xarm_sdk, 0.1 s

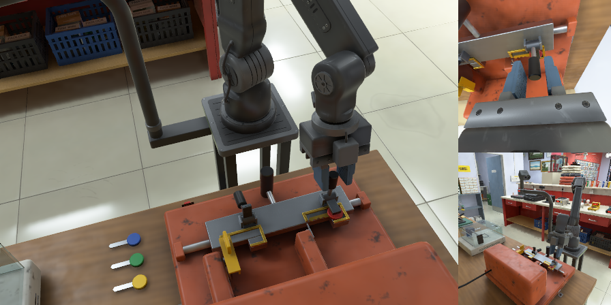R 314 53 106, 23 0 -97, 0 100 0, 31. Camera 677 -194 659, -64 13 -76, 27 96 -6
arm.set_servo_cartesian([313.9, 53.0, 106.4, 180.0, 13.3, 179.8])
arm.set_gripper_position(276)

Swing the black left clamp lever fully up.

arm.set_servo_cartesian([313.9, 53.0, 107.4, 180.0, 13.2, 179.8])
arm.set_gripper_position(539)
